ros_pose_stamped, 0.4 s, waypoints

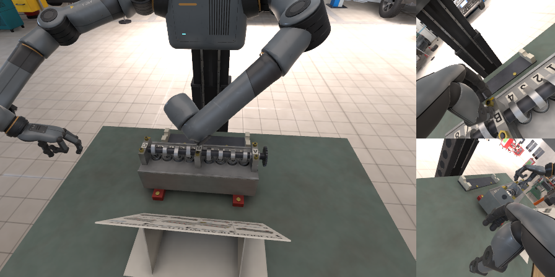R 474 -461 184, 1 1 -100, -34 94 0, 72, tips 17 2 124, 28 91 125, 6 91 125, -13 40 67. L 391 -2 199, 0 1 -100, 100 -4 0, 19, tips 16 -29 123, 25 -65 124, 6 -65 124, -13 -40 66. Base. Camera 912 87 704, -72 -8 -69, -9 100 -2
right_pose: {position: {x: 0.4745, y: -0.4609, z: 0.1843}, orientation: {x: -0.171, y: 0.985, z: 0.002, w: 0.005}}
right_gripper: {position: 0.0722}
right_thumb: {thumb_x: 0.0166, thumb_y: 0.0023, thumb_z: 0.1238}
right_index: {index_x: 0.0276, index_y: 0.0909, index_z: 0.1247}
right_middle: {middle_x: 0.0056, middle_y: 0.0910, middle_z: 0.1246}
right_ring: {ring_x: -0.0131, ring_y: 0.0401, ring_z: 0.0669}
left_pose: {position: {x: 0.3911, y: -0.0021, z: 0.1993}, orientation: {x: -0.720, y: -0.694, z: -0.002, w: 0.004}}
left_gripper: {position: 0.0189}
left_thumb: {thumb_x: 0.0164, thumb_y: -0.0291, thumb_z: 0.1235}
left_index: {index_x: 0.0251, index_y: -0.0646, index_z: 0.1244}
left_middle: {middle_x: 0.0056, middle_y: -0.0645, middle_z: 0.1245}
left_ring: {ring_x: -0.0131, ring_y: -0.0400, ring_z: 0.0664}
base: {forward: 0.0000, left: 0.0000, turn_left: 0.000}

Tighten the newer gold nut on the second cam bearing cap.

right_pose: {position: {x: 0.4742, y: -0.4606, z: 0.1846}, orientation: {x: -0.172, y: 0.985, z: 0.001, w: 0.005}}
right_gripper: {position: 0.0718}
right_thumb: {thumb_x: 0.0167, thumb_y: 0.0026, thumb_z: 0.1237}
right_index: {index_x: 0.0280, index_y: 0.0908, index_z: 0.1246}
right_middle: {middle_x: 0.0056, middle_y: 0.0907, middle_z: 0.1245}
right_ring: {ring_x: -0.0132, ring_y: 0.0400, ring_z: 0.0664}
left_pose: {position: {x: 0.3889, y: -0.0017, z: 0.1990}, orientation: {x: -0.357, y: -0.934, z: -0.003, w: 0.002}}
left_gripper: {position: 0.0192}
left_thumb: {thumb_x: 0.0158, thumb_y: -0.0286, thumb_z: 0.1235}
left_index: {index_x: 0.0253, index_y: -0.0649, index_z: 0.1244}
left_middle: {middle_x: 0.0056, middle_y: -0.0653, middle_z: 0.1245}
left_ring: {ring_x: -0.0131, ring_y: -0.0400, ring_z: 0.0666}
